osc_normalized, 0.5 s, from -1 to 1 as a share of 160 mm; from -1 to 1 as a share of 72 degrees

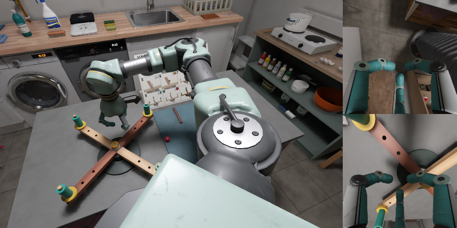R 460 -342 108, 0 0 -100, -25 97 0, 34, tips 0 -25 133, 22 12 133, -22 13 133. L 381 318 295, 0 0 -100, 3 -100 0, 22, tips 0 19 133, 17 -10 133, -16 -9 133. Base. Head -61 47. Camera 65 -70 635, 33 -59 -73, -87 -49 0

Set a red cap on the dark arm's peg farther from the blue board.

[-0.401, -0.243, -0.034, -0.001, 0.000, -0.285, 0.52, 0.000, 0.000, 0.000, 0.000, 0.000, 0.000, 0.000, 0.000, 0.000, 0.000, 0.000, 0.000, 0.000, 0.000, 0.000, 0.69, 0.000, 0.000, 0.000, 0.000, 0.000, 0.000, 0.000, 0.000, 0.000, 0.000, 0.000, 0.000, 0.000, 0.000]
